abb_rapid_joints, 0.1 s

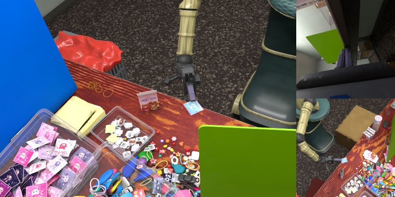R joints 67 94 32 81 -111 -62 -76, 580 -218 741, 81 59 1, 1 1 -100, 1. Torso joints 650. Camera 1202 120 1569, -50 -45 -74, -53 84 -15
MoveAbsJ [67.3,94.2,31.8,80.8,-110.5,-61.7,-75.8], vmax, fine, tool0;
g_MoveTo 0.9;
Set_torso [650.1];

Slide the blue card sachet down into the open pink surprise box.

MoveAbsJ [67.3,93.7,31.7,81.2,-110.4,-61.1,-75.9], vmax, fine, tool0;
g_MoveTo 0.0;
